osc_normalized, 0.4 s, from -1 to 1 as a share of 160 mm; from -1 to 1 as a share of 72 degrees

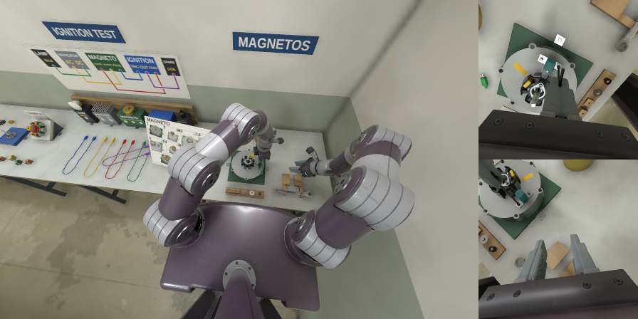R 428 -242 934, 39 48 -79, 76 -64 -1, 40. L 446 -61 938, 0 -1 -100, -96 -26 1, 3. Base. Camera 9 5 1688, 49 6 -87, 11 -99 0

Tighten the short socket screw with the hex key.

[0.000, 0.000, 0.000, 0.000, 0.000, 0.000, 0.14, -0.001, -0.001, -0.029, 0.001, 0.001, 0.008, 1.00, 0.000, 0.000, 0.000]
